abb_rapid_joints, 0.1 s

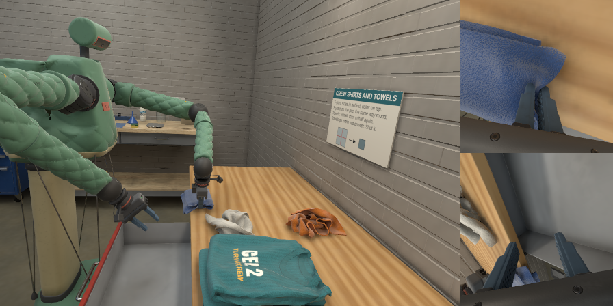R joints 25 99 -82 139 -19 -31 16, 413 -465 846, 66 17 -73, -74 0 -67, 50. L joints 81 -4 -111 86 82 -83 93, 617 -255 821, 0 23 -97, 0 -97 -23, 7. Torso joints 753. Base. Camera 542 -1461 1387, 16 96 -24, 99 -14 7
T_ROB_R: MoveAbsJ [24.9,99.4,-82.0,138.5,-18.8,-30.9,15.6], vmax, fine, tool0;
T_ROB_R: g_MoveTo 49.7;
T_ROB_L: MoveAbsJ [81.2,-4.0,-110.6,86.2,82.3,-82.7,93.3], vmax, fine, tool0;
T_ROB_L: g_MoveTo 6.6;
Set_torso [753.1];
Set_base [0.0,0.0,0.0];

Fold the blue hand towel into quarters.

T_ROB_L: MoveAbsJ [81.2,-4.1,-110.8,85.9,82.6,-83.1,93.1], vmax, fine, tool0;
T_ROB_L: g_MoveTo 7.5;
